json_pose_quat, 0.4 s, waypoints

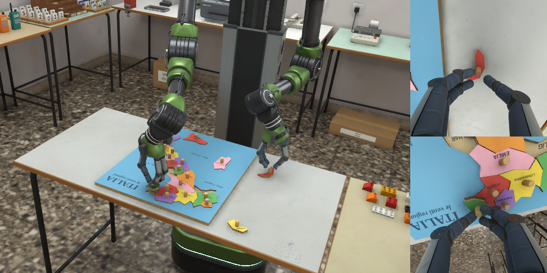R 613 -124 57, 9 6 -99, 26 96 8, 4, tips 0 -12 145, 12 11 147, -12 7 146. L 350 207 51, 0 0 -100, 8 100 0, 16, tips 0 17 146, 12 -16 146, -12 -15 146. Base. Camera 1589 337 828, -83 -25 -49, -33 94 6
{"right": {"position": [0.613, -0.124, 0.057], "rotation": [0.043, 0.133, 0.990, 0.034], "gripper": 0.004, "thumb": [0.000, -0.012, 0.145], "index": [0.012, 0.011, 0.147], "middle": [-0.012, 0.007, 0.146]}, "left": {"position": [0.350, 0.207, 0.051], "rotation": [0.002, -0.039, -0.999, 0.000], "gripper": 0.016, "thumb": [0.000, 0.017, 0.146], "index": [0.012, -0.016, 0.146], "middle": [-0.012, -0.015, 0.146]}, "base": [0.000, 0.000, 0.000]}

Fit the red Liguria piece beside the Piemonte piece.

{"right": {"position": [0.613, -0.124, 0.036], "rotation": [0.042, 0.137, 0.989, 0.032], "gripper": 0.000, "thumb": [0.000, -0.010, 0.145], "index": [0.012, 0.008, 0.146], "middle": [-0.012, 0.008, 0.146]}, "left": {"position": [0.351, 0.206, 0.030], "rotation": [0.001, -0.040, -0.999, 0.001], "thumb": [0.000, 0.016, 0.146], "middle": [-0.012, -0.015, 0.147]}}
